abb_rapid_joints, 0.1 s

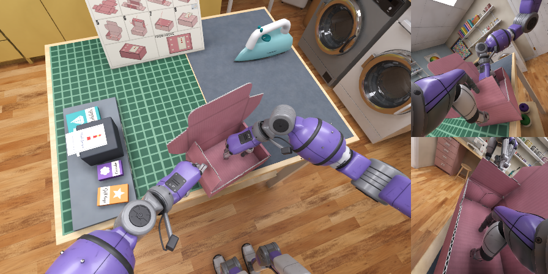R joints 44 17 -44 85 61 -72 -47, 431 10 17, 0 0 -100, 11 99 0, 28, tips 15 17 124, 15 77 125, 6 44 74, -10 40 66. L joints 82 79 -105 120 -38 10 101, 370 176 123, 22 -34 -92, -49 77 -40, 32, tips 15 -17 125, 14 -83 126, 6 -44 74, -10 -40 66. Torso joints 523. Base. Camera 222 236 719, 40 -19 -90, -32 -95 6
T_ROB_R: MoveAbsJ [44.2,17.5,-43.7,85.0,60.5,-71.7,-46.7], vmax, fine, tool0;
T_ROB_R: g_MoveTo 28.4;
T_ROB_R: Set_thumb [15.0,16.8,124.4];
T_ROB_R: Set_index [15.0,76.7,125.4];
T_ROB_R: Set_middle [6.3,43.6,74.5];
T_ROB_R: Set_ring [-10.1,40.2,66.2];
T_ROB_L: MoveAbsJ [82.1,79.1,-105.4,119.8,-38.0,9.8,100.6], vmax, fine, tool0;
T_ROB_L: g_MoveTo 31.7;
T_ROB_L: Set_thumb [14.8,-16.6,124.8];
T_ROB_L: Set_index [14.2,-82.9,125.6];
T_ROB_L: Set_middle [6.3,-43.7,74.5];
T_ROB_L: Set_ring [-9.9,-40.2,66.1];
Set_torso [523.2];
Set_base [0.0,0.0,0.0];

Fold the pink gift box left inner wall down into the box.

T_ROB_R: MoveAbsJ [43.8,17.4,-44.0,84.0,60.4,-71.3,-47.4], vmax, fine, tool0;
T_ROB_R: g_MoveTo 33.1;
T_ROB_R: Set_thumb [15.5,14.3,124.8];
T_ROB_R: Set_index [14.9,80.5,125.8];
T_ROB_R: Set_middle [6.3,44.0,74.3];
T_ROB_R: Set_ring [-10.1,39.7,65.8];
T_ROB_L: MoveAbsJ [97.8,73.6,-118.6,118.9,-60.8,13.0,126.9], vmax, fine, tool0;
T_ROB_L: g_MoveTo 29.9;
T_ROB_L: Set_thumb [15.6,-16.8,124.9];
T_ROB_L: Set_index [15.2,-78.9,125.6];
T_ROB_L: Set_middle [6.3,-43.7,74.6];
T_ROB_L: Set_ring [-9.9,-40.6,66.1];
Set_base [0.1,0.0,0.0];
